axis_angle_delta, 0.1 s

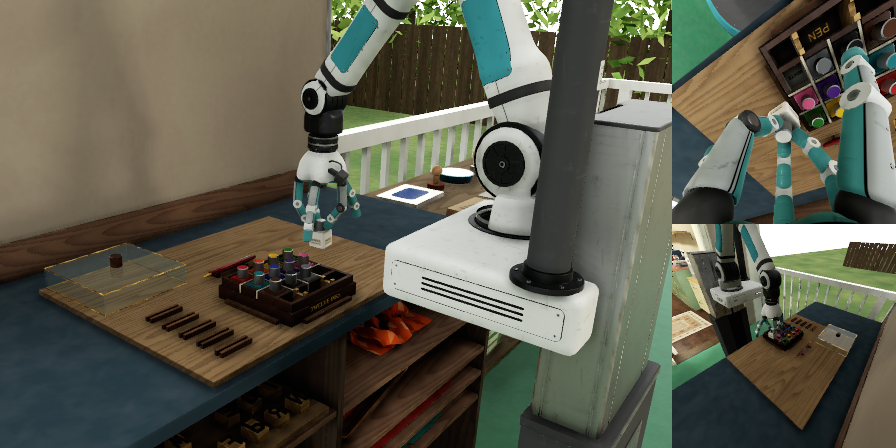R 487 -46 140, 0 -1 -100, 99 11 0, 18, tips 0 -16 147, 95 -31 143, 10 14 147, -11 15 147, -92 -30 144. Base. Camera -302 942 560, 57 -76 -32, -79 -61 4

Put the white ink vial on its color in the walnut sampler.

position: -2.6 3.2 -0.4; rotation: 0.05 0.01 -1.00 4.8; gripper: 0.3; thumb: 0.0 0.7 -0.4; index: -0.2 0.1 0.1; middle: -0.4 -0.6 -0.3; ring: 0.4 -0.6 -0.3; little: 0.3 0.1 0.1
base: 0.0 0.0 0.0
